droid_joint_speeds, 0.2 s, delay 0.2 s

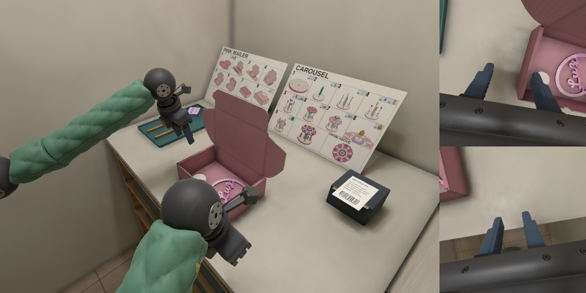R joints 0 17 -22 120 6 -89 23, 620 -156 120, 42 3 -91, 7 -100 0, 30. L joints 13 13 -11 105 11 -99 20, 740 251 138, 27 3 -96, 11 -99 0, 59. Torso joints 945. Base. Camera 429 -379 589, 48 66 -58, 80 -60 -3

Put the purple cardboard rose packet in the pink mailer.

[0.00, 0.00, 0.00, 0.00, 0.00, 0.00, 0.00, 0.72, 0.11, 0.12, 0.20, -0.22, 0.04, 0.16, -0.02, 0.47, 0.000, 0.000, 0.000, 0.00]
